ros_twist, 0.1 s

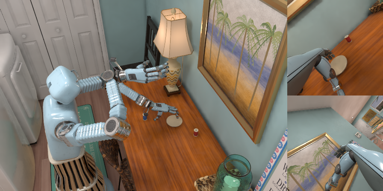R 574 -157 672, 89 46 2, 44 -86 26, 108, tips 16 23 126, 25 155 127, 7 155 127, -11 156 122, -28 156 103. L 703 42 47, 1 0 -100, -98 19 -1, 108, tips 16 -9 119, 25 -170 118, 6 -170 118, -11 -171 113, -28 -167 90. Camera 219 -1213 1431, 19 73 -65, 95 -30 -5

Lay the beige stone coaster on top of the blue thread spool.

right_twist: {linear: {x: 0.000, y: 0.001, z: 0.000}, angular: {x: 0.00, y: 0.00, z: 0.00}}
right_gripper: {position: 0.108}
right_thumb: {thumb_x: 0.000, thumb_y: 0.000, thumb_z: 0.000}
right_index: {index_x: 0.000, index_y: 0.000, index_z: 0.000}
right_middle: {middle_x: 0.000, middle_y: 0.000, middle_z: 0.000}
right_ring: {ring_x: 0.000, ring_y: 0.000, ring_z: 0.000}
right_little: {little_x: 0.000, little_y: 0.000, little_z: 0.000}
left_twist: {linear: {x: 0.127, y: -0.022, z: 0.011}, angular: {x: -0.04, y: -0.01, z: 0.00}}
left_gripper: {position: 0.108}
left_thumb: {thumb_x: 0.000, thumb_y: 0.000, thumb_z: 0.000}
left_index: {index_x: 0.000, index_y: 0.000, index_z: 0.000}
left_middle: {middle_x: 0.000, middle_y: 0.000, middle_z: 0.000}
left_ring: {ring_x: 0.000, ring_y: 0.000, ring_z: 0.000}
left_little: {little_x: 0.000, little_y: 0.000, little_z: 0.000}
